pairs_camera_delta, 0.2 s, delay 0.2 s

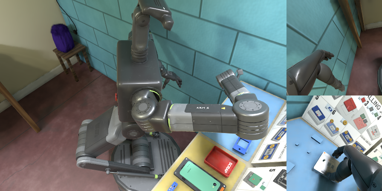R 462 95 995, 11 65 75, 76 43 -49, 60, tips 15 9 125, 24 84 126, 6 84 126, -10 40 66, -22 39 60. L 196 -61 1465, 9 66 75, -99 12 1, 96, tips 15 12 123, 21 -106 124, 4 -106 125, -13 -107 122, -28 -104 102. Base. Camera 1688, -9 -65 -75

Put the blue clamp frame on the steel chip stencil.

R: position x=-6 y=+13 z=-31 rotation rx=-0.1 ry=-0.3 rz=-0.4 grip=+8 thumb thumb_x=+0 thumb_y=-6 thumb_z=+0 index index_x=+0 index_y=+7 index_z=+0 middle middle_x=+0 middle_y=+6 middle_z=+0 ring ring_x=+0 ring_y=+0 ring_z=+0 little little_x=+0 little_y=+0 little_z=+0 | L: position x=+0 y=+0 z=+0 | base forward=+0 left=+0 turn_left=+0.0
